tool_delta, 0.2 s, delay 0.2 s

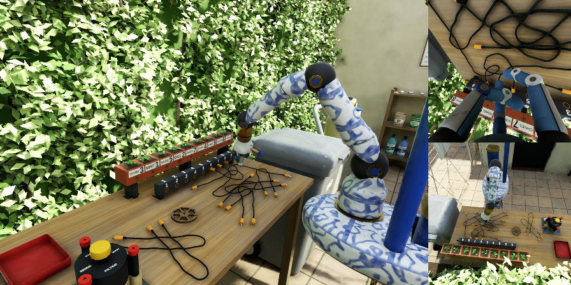R 148 483 1154, 3 91 42, -94 17 -30, 24, tips 0 29 102, 14 8 146, -13 7 147. Base. Camera 602, 1 32 95, 100 -4 0

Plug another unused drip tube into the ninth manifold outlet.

R524474494511535571501t500500500i500500500m499500499
